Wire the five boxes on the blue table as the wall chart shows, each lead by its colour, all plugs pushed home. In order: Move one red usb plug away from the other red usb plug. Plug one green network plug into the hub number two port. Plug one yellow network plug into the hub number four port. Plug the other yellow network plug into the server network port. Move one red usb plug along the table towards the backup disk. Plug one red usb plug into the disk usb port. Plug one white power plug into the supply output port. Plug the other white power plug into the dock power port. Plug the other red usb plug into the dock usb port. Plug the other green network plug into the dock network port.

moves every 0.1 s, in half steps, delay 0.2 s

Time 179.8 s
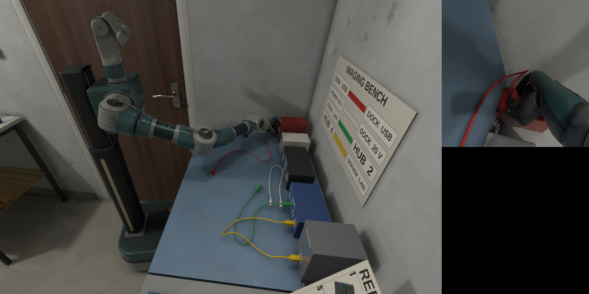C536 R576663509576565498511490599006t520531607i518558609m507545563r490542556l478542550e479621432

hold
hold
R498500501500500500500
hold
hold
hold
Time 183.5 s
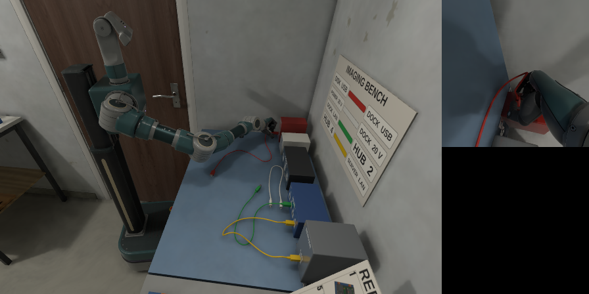C536 R571665510575566498512490599012t518528607i517566608m506543574r490540566l479538561e478625427

Rl500501499
hold
Rt500505500i501494500
R496498502
R495496503i501494500
Ri501494500
Ri501494500
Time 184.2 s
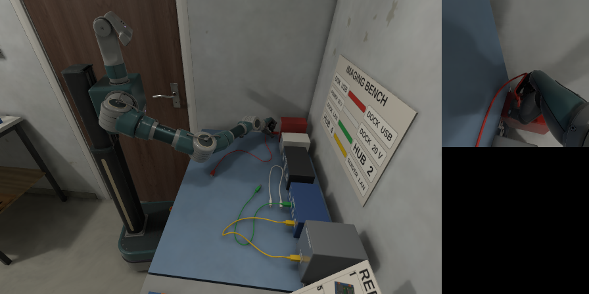C536 R571664510575566498512490599006t518532607i518561608m507543574r490540566l478539560e478625427

Rt500502500i501494500
Rt499503499i500494499
Rt499504500i500495499
Rt500504499i500500499
Rt500500499i500499499
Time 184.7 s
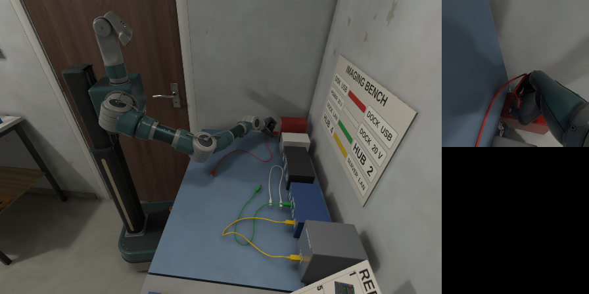C536 R570664510575566498512490599000t518534607i519553608m507543574r490540566l478539560e478625427

Rt501507496i502492495m500500499r500500499l501500499
Rt501513492i503485491m500500497r500500497l501500497
Rt502518489i504483488
Rt502515492i502487491m500500497r500500497
Rt502512494m500500497r500500497l501500498
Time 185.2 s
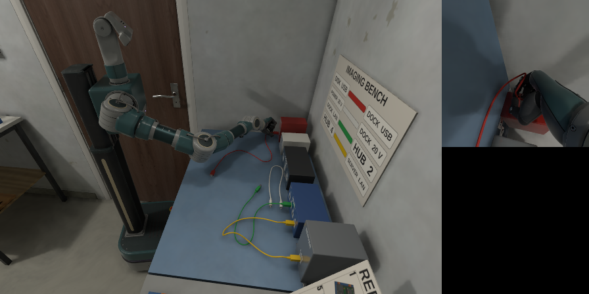C536 R570664510575566498512490599000t518538604i520549606m507543572r490540564l479539558e478625427

Rt501508497i501492495m500500497l501500498
R496496500t501507497i501493495m500500497r500500497l500500498
Rm500500497r500500497l500500498
Rm500500497l500500498
Ri501492495m500500497r500501498l500501498
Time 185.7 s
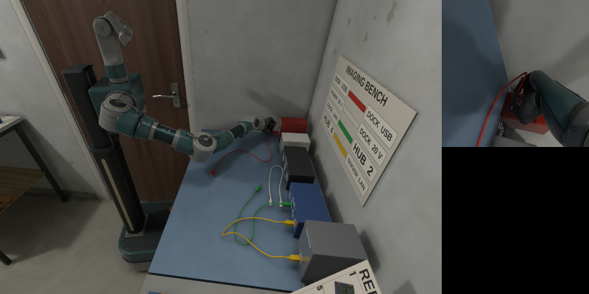C536 R570664510575566498512490599000t517539605i520548607m507543568r490540560l479539555e477625427

Rm500500497r500501498l500501498
Rm500501498
Rt502504498i501497497m500500501r500500501l500500501
Rt501498500i499506499m500500507r499501505
Rt501494501i499512500m500499506r500499505l500499505
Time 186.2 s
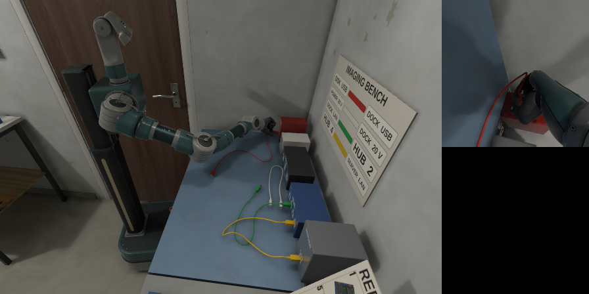C536 R570664510575566498512490599000t517539605i520549607m507544563r490541557l479540552e477625426

Rm500500506
Ri499509501m499500505r500500502
Ri499503501r500500502l500500502
Rr500500502
Ri500499500r500500502l501500502
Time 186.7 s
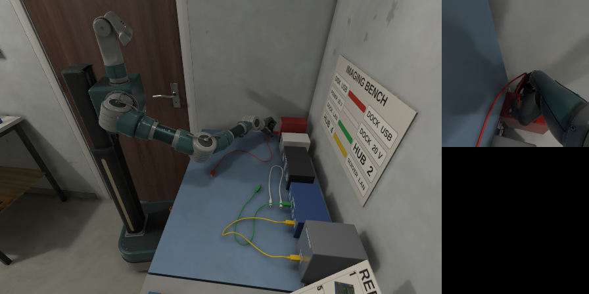C536 R570664510575566498512490599004t518534606i518562608m506543573r490540563l478539557e478625426

Rr500500502
hold
R496496502l500500501
R496494502
hold
R498496501
hold
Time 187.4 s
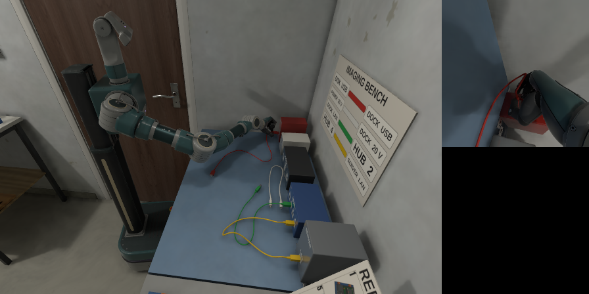C536 R570663510575566498512490599004t518533606i518561608m506543574r490540566l479539560e478625426

hold
Rt499499500
R496496502t499502500i500498500
R498494501t500505498i501495498m500500499r500500499l500500499
R498492501t500512494i502489494m500500497r500500497l500500497
R499494503t501518490i503484490l501500497
Rt502516491i503486491m501500497r500500497
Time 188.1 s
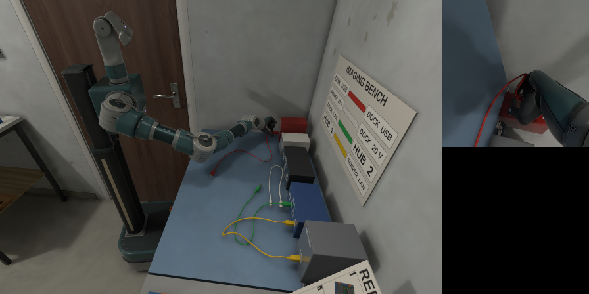C536 R570663510575566498512490599000t519536605i519558607m506543573r490540565l479539559e478624426

Rt501513493i502488493m501500497r500500497l501501498
Rt502515491i503485491m500500497l501500498
Rt502516490i503484490m500500497r500500497l500500498
Rt502515491i503485491m500500497r500500497l500500498
Rt501513492i502487492m500500497l500500498
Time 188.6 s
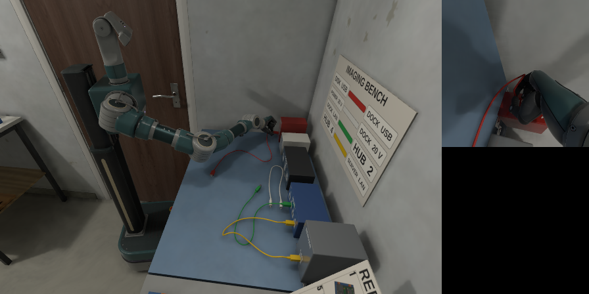C536 R570662510575566498512490599000t518538605i519557607m506543568r490540561l479540555e478624426

Rt501511494i502489494m500500497r500501498l500501498
Rt500508496i501491496m500501498l500501498
R500500500501500502500t499507497i499493497m500501498r499501499
R504502498t500505498i499495497r499501499l500501499
R507502496t500504499i501496498m500501499l500501499
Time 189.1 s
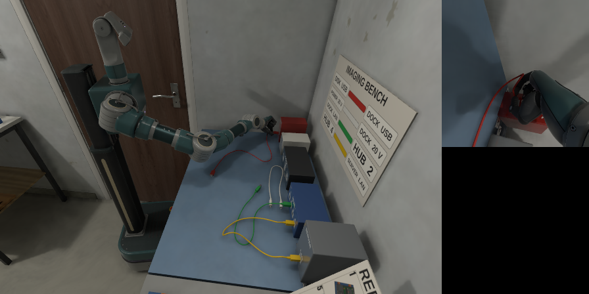C536 R570662510575566498512490599000t518538605i520556608m507544564r491541558l479541552e478624426

R510504497t500503499i501497498m500501500r500502499
R511504496t499502500i500498499m500500501r500501500l500500501
R511504496m500499503r500500502l501499502
R513504495t498503500i500496499
R517504493t498505498i501494497m500500501r500500501
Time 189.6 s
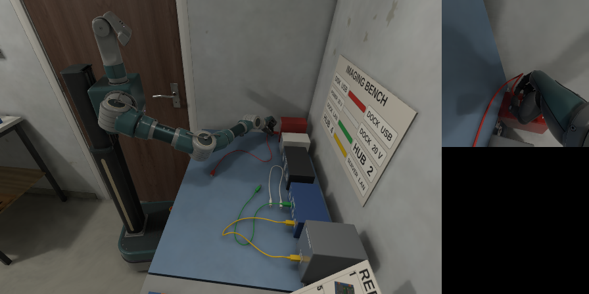C536 R571662510574567499512489599000t520539605i519557607m507545563r490542556l478542551e478624427

R519504492t498507498i501493497m500501499r500501499l500501499e506486506
R520506491i501492497m500501498r500501498
R522506490t499509497i502491496
R526506488t499510497l500500499
Rm500500499r500501499
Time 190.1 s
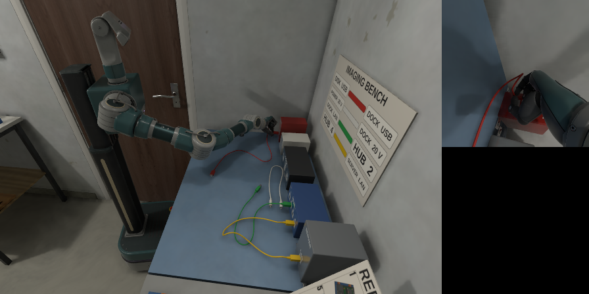C536 R571663510574567499511489599000t520538604i519556607m507545564r490542557l478542552e478622428

R504504503500500500500t498512496i501489495
hold
Rt498512495i500489494
hold
hold
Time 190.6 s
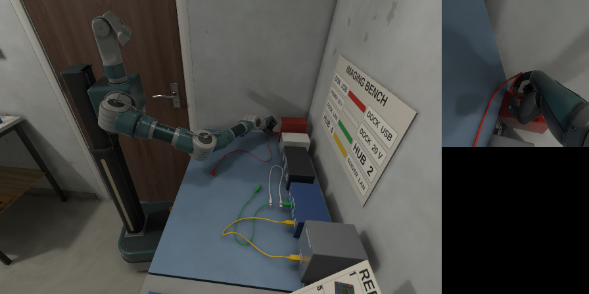C536 R571663509574567499511489599000t522538604i525555608m507545563r490543556l478542551e478623427

hold
R503498501t497511495i494493495
R502496499t497510497i494494496
R506496499t497508497i495494496
R510494497t498506498i498494496
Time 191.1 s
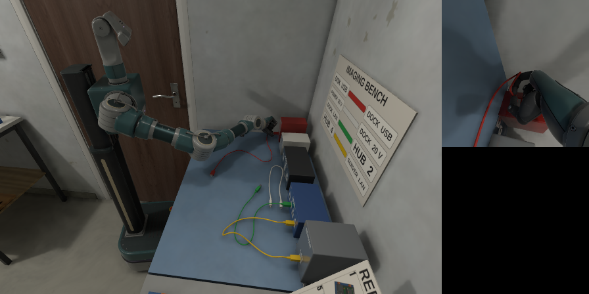C536 R571663509574567499511489599000t521538604i523556608m507545563r490543556l478542551e478623427

R512496498t498505499i499495497
R514496497t498504499i500496498
R516498496t497505499
R518498495
Rt497506499i501495498
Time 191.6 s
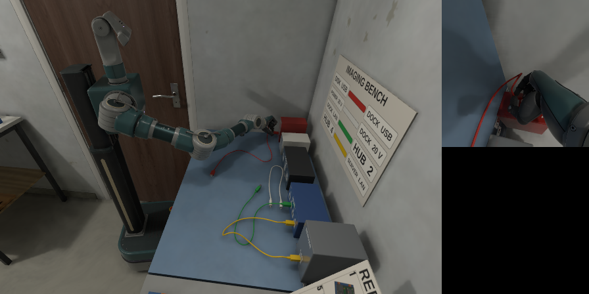C536 R571662510574567500511489599000t522538604i519555607m507545563r490543556l478542551e479622427

Rt496507499
Rt496508498i501494497
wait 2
R514502492
R512504489
R514504488
R517504486
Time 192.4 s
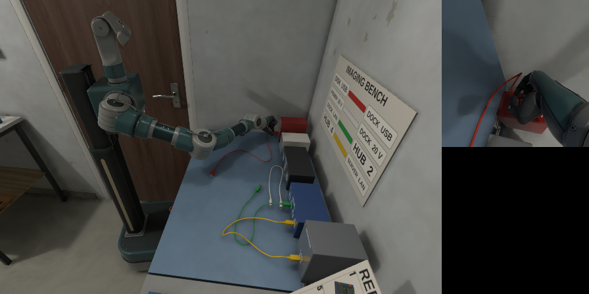C536 R571662510574567500511489599000t522538604i519555607m507545563r490543556l478542551e479622427

R520502487i501493497
R520502487t496509497
Rt497510496i502492496
R519504489i502491496
Rt497511496
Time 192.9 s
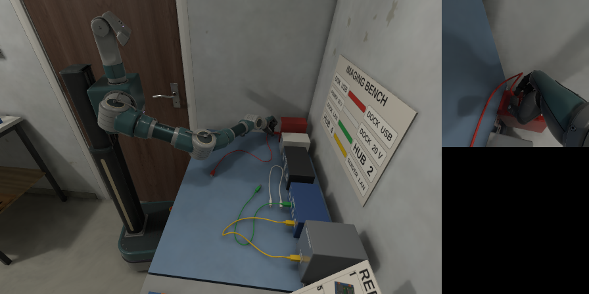C536 R572662509574567500510488599000t522538604i519556606m507545563r490543556l478542551e479622427

Rt496512495i501490495
hold
R511506492t497506497i499494497
R501508493t499500500i497499499
R496508493t499499500i497500500
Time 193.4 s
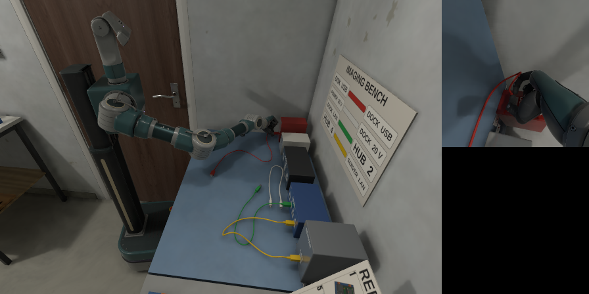C536 R572661509574567500511488599000t525538605i524556607m507545563r490543556l478542551e479622427

Rt500497500i499501500
R496500493t501496501i500502501
R493496495t500496501i500503501
R480480497t498494501i499507501m500499504r500498503l501498502
R462456500t496494501i499508501m500499506r500499503l501497503e499492469
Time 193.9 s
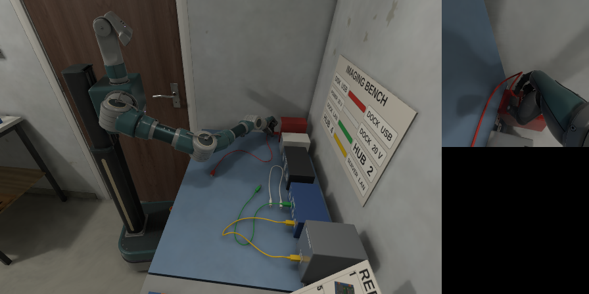C536 R571662508574567499511489599002t524535605i520559606m507545563r490543556l478542551e478623425

R443432492t495496501i497506501m500500506r500498506l500498505e498486451
R435420476t496498501i498502501m500500506e495482437
R433420457m500500505l500500502e489482426
R435426444t499499500i500499500m500499504r500500502l501500502e485482422
R445444446r500500502e485480431
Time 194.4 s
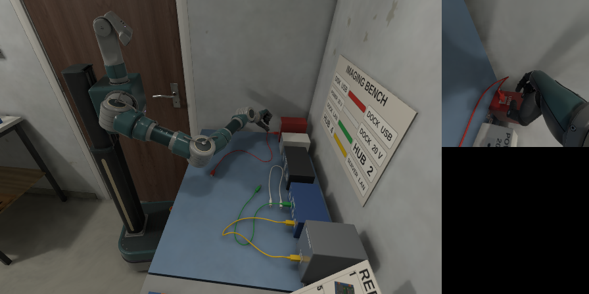C536 R560648504575567499511489599011t518529606i518567608m507544571r490541562l478539556e477621415

R461464462r500500502e488486452
R478482480m500500501r500500502l500500502
R490494494
Rr500499501
hold
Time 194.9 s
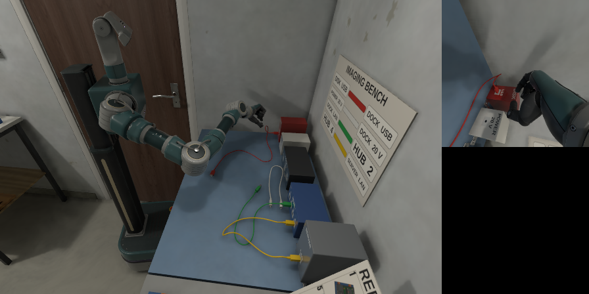C536 R551637494575567499511489599011t518528606i518566608m507543574r490541565l479539559e474618400

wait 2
B503494502
B509485504
B516473507
B522462509
B527453512
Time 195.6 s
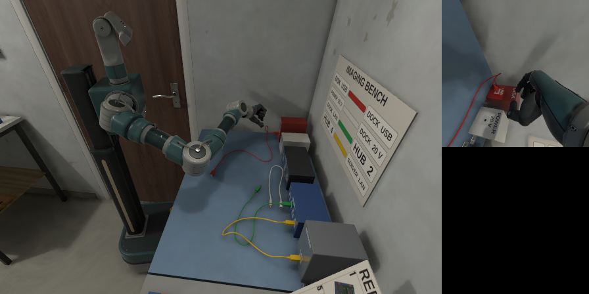C536 R552637493575567500510489599011t518528606i518566608m507543574r490540566l479539559e476617399

B531448514
B533446514
B533446514
B531449513
B527454512
